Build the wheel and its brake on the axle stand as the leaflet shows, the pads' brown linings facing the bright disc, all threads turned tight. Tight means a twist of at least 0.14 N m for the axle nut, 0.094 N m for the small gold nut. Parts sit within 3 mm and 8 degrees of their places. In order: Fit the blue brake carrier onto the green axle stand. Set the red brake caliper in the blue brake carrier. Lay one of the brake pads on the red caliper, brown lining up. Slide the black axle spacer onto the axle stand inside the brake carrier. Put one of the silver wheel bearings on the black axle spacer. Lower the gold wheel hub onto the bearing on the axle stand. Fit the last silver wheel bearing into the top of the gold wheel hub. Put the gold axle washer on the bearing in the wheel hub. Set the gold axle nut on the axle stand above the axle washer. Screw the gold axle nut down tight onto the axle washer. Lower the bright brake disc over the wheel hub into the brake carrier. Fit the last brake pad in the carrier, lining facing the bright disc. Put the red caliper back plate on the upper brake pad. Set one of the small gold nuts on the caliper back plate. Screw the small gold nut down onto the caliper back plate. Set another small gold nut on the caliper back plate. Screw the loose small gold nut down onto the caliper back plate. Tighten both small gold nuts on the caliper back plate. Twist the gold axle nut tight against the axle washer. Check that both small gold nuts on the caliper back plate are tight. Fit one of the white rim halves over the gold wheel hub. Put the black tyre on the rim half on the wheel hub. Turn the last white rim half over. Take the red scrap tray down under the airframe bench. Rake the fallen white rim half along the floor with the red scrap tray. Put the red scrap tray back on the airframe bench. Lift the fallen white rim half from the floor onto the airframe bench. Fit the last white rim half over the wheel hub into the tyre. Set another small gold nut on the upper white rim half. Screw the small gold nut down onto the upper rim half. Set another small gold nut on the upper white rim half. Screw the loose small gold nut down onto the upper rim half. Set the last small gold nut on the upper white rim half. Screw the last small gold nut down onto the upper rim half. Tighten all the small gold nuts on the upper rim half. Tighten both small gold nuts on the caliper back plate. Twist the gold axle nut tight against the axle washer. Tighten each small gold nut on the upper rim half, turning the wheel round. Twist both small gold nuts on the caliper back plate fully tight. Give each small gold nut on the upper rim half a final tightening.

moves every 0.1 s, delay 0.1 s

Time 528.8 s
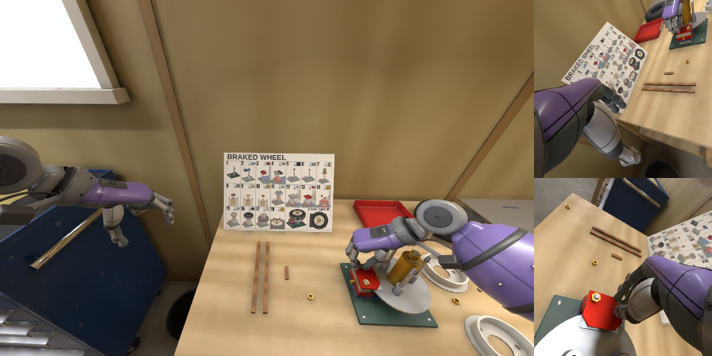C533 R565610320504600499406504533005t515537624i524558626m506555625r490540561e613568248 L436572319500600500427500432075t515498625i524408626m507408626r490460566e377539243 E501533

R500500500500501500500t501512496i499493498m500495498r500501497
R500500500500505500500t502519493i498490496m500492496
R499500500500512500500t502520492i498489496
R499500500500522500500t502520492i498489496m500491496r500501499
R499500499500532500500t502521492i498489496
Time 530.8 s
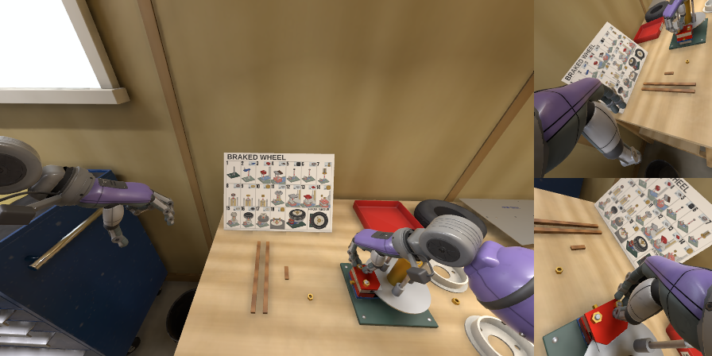C533 R565610320502600497446504584011t515533625i524561626m508557625r490543556e617567239 L436572319500600500427500432075t515498625i524408626m507408626r490460566e377539243 E501533

Rt500497500i500502500m499508500r500499505
Rt500499500m498502500r500499506
Rr500499505
Rr500499504
Rt500501500m500499500
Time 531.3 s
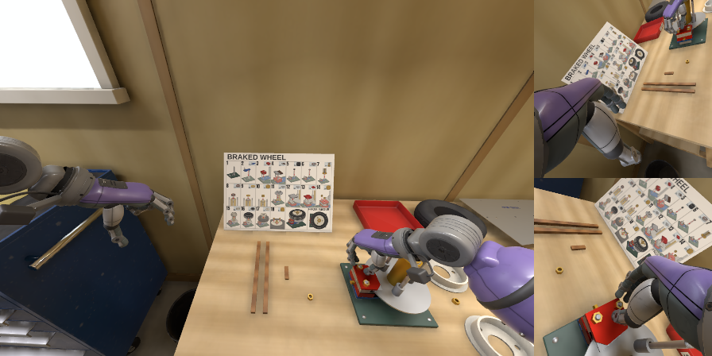C533 R565610320502600497446504584020t515529625i524564626m506565625r490541564e617567239 L436572319500600500427500432075t515498625i524408626m507408626r490460566e377539243 E501533

Rr500500501
Rr500500501
hold
R500501500500496500500
R500501499500492500500
R500500499500494501500
R500499500500497500500
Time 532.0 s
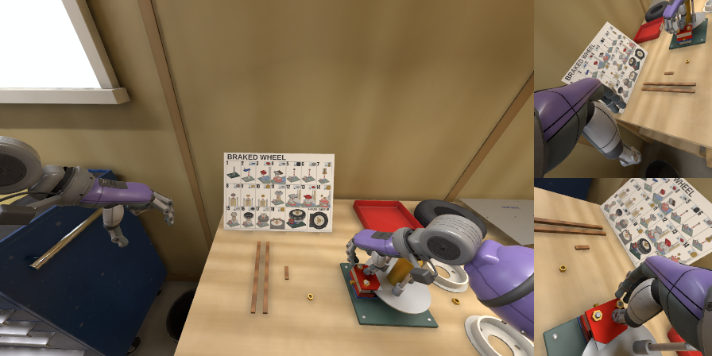C533 R565610320502600497440504580019t515530625i524564626m506564625r490540566e617567239 L436572319500600500427500432075t515498625i524408626m507408626r490460566e377539243 E501533

hold
R500500500
Rt500504500i500496500m500497500
Rt500506500i500494500m500495500
Rt500506500i500494500m500495500
Rt500506499i499498499m500495500
